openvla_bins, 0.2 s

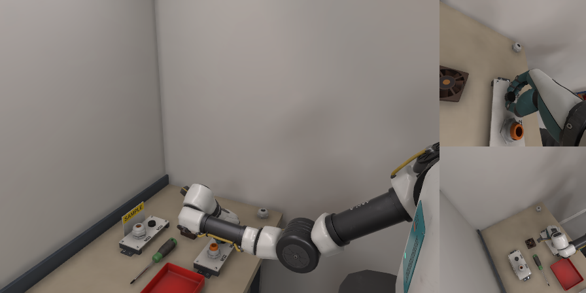R 11 303 1009, -1 93 36, 78 -22 59, 20, tips 14 29 124, 24 63 125, 6 64 125, -10 42 56, -22 42 51. Base. Camera 693, 1 -93 -37

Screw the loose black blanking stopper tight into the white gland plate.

128 128 128 127 176 146 13 128 128 128 128 128 128 128 128 128 128 128 128 128 128 128 128 128 128
